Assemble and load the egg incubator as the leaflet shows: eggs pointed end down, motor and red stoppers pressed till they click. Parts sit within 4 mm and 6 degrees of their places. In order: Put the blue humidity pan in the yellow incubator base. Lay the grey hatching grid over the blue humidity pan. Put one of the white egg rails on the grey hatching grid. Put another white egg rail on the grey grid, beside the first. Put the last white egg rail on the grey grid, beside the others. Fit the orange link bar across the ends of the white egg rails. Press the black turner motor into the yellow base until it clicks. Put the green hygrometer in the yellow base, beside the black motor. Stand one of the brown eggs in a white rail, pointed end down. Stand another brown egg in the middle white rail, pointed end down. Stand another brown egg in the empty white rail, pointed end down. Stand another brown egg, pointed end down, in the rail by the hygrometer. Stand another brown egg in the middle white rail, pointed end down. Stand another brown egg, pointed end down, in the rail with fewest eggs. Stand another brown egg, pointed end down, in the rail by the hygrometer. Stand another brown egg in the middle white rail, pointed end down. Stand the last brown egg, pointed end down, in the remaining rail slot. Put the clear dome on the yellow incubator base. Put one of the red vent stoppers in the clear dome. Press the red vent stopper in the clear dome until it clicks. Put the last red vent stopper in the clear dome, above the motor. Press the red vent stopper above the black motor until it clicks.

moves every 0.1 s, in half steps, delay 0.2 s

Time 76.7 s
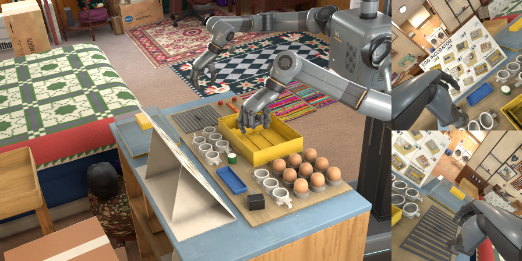C530 R491690665500600501406501467037t517519624i526572625m506573625r487540567e566655745 L529679549501600501591499541034t517488624i527420625m506456574r487460566e633660531

R477558484500494500500t500502500i500498500 L444600497499486502500
R477556484500492500500t500509498i499494498m500494498r500501498 L447594496499486502500
R477554484499492502500t500502500i500499500m500498500r500501500 L454584497499488502500
R480544489499494502500t500507498i500496499m500497499r500500499 L468560498499492502500
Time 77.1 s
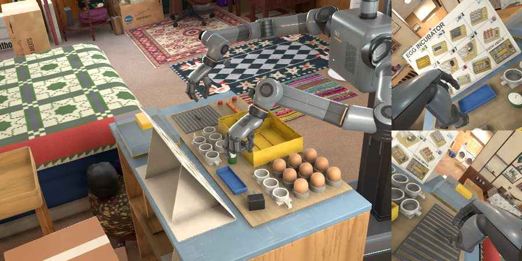C530 R486703662501600501408501461024t517526624i525566625m506567624r487540567e564660741 L517700549501600500586499551039t517491624i527416625m506456575r487460567e625670536

R488530493t500497501i500502501m500501501r500500501 L480534499500494503500
R495514496t500499500m500501500
Rt500498501 L498502499
hold
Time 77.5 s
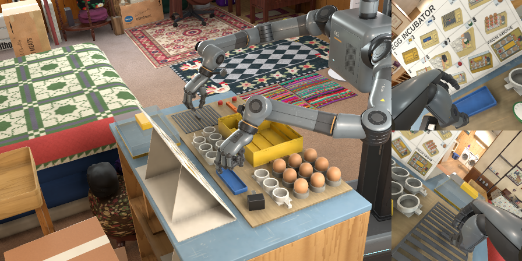C530 R483710660500600500409500459020t517528623i525564625m506565624r487540567e563663738 L512709549500600500584500555039t517491624i527416625m506456575r487460567e621673540

hold
L500512503
L499524504498500499500
L499534504
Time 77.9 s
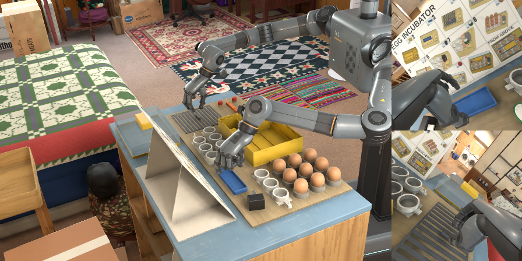C530 R483710660500600500409500459020t517528624i525565625m506565624r487541567e563663738 L512710549500600500584500555039t517491624i527416625m506456575r487460567e621674540

L499538502t500498500i500502500
L502536501t500496500i500505500
L502526501t500496500e503502500
L500512500t500497500i500505500
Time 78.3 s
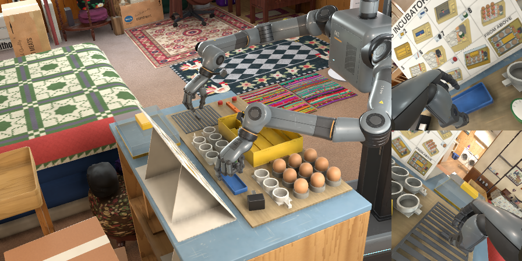C530 R483710660500600500409500459020t517528624i525565625m506565624r487541567e563663738 L512718549501600500584500555037t517490624i527418625m506456575r487460567e622677541

Lt500497500i500505500
L500500500i500505500
Lt500497500i500505500
Lt500499500i500503500
